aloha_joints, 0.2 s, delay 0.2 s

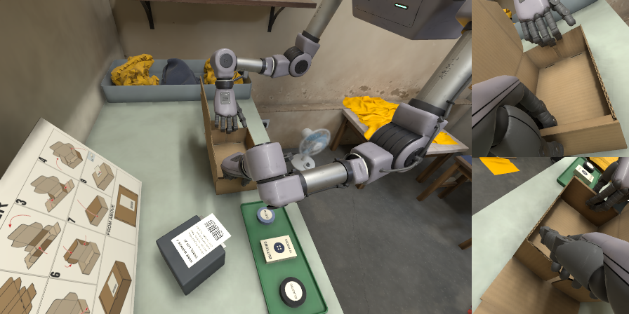R joints 13 2 85 -155 96 96, 440 -119 66, -2 -23 -97, 6 97 -23, 0, tips 64 95 80, 24 80 105, 5 84 111, -14 78 105, -33 69 91. L joints 14 11 73 -132 83 103, 466 152 54, -8 -3 -100, -31 95 0, 6, tips 15 -36 124, 21 -54 125, 5 -60 125, -12 -43 56, -28 -40 51. Torso joints 531. Base. Camera 628 547 566, -23 -68 -70, -96 26 7
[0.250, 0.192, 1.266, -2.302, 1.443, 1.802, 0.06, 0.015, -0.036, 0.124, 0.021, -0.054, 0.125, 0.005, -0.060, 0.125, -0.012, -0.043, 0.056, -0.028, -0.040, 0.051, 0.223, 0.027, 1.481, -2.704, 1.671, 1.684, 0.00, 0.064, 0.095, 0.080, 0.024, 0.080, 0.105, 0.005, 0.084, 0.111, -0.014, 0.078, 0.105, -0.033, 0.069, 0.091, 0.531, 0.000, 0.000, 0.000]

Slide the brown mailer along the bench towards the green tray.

[0.255, 0.220, 1.252, -2.274, 1.450, 1.778, 0.00, 0.020, -0.056, 0.116, 0.020, -0.045, 0.121, 0.005, -0.049, 0.120, -0.012, -0.042, 0.056, -0.027, -0.040, 0.051, 0.206, -0.011, 1.504, -2.749, 1.670, 1.698, 0.00, 0.064, 0.095, 0.080, 0.024, 0.081, 0.106, 0.005, 0.084, 0.111, -0.014, 0.079, 0.106, -0.033, 0.069, 0.091, 0.531, 0.000, 0.000, 0.000]
